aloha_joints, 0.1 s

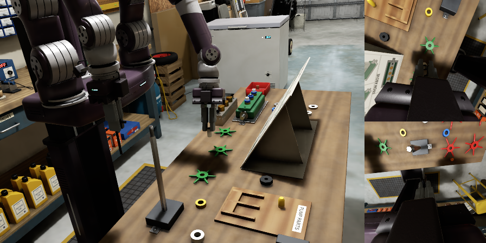R joints 15 -8 25 132 0 31 -20, 278 -250 1078, 0 0 -100, 8 -100 0, 5. L joints -13 10 61 85 52 25 -117, 396 37 949, 6 -35 -94, -99 -15 0, 13. Torso joints 794. Base. Camera 769 -803 1385, -44 80 -40, 89 44 -11
[-0.222, 0.181, 1.061, 1.484, 0.909, 0.428, -2.035, 0.14, 0.269, -0.137, 0.432, 2.306, 0.002, 0.544, -0.348, 0.06, 0.794, 0.000, 0.000, 0.000]

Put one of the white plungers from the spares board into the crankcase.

[-0.222, 0.182, 1.061, 1.484, 0.909, 0.429, -2.036, 0.00, 0.268, -0.137, 0.431, 2.306, 0.002, 0.545, -0.346, 0.00, 0.794, 0.000, 0.059, 0.000]
